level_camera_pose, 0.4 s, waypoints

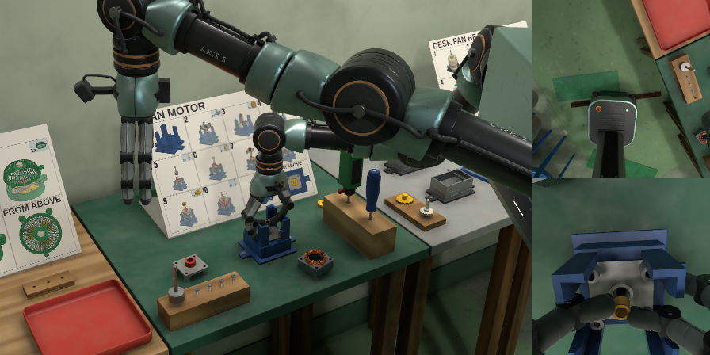R 16 901 1370, 0 100 0, -86 0 -52, 24, tips 0 -13 130, 12 45 144, -12 11 131. L -170 492 899, -3 100 2, -4 -2 100, 126, tips 0 75 145, 12 -74 147, -12 -74 147. Base. Camera 964, 1 49 87, 100 -1 0
R504725592500600500414500448024t500500500i500500500m500500500 L458623475497600502496498600126t500500500i500500500m500500500 B500500500

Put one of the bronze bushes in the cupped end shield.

R504727593500600500415500448008t500506497m500492496 L457623475497600502496498600126 B501500500
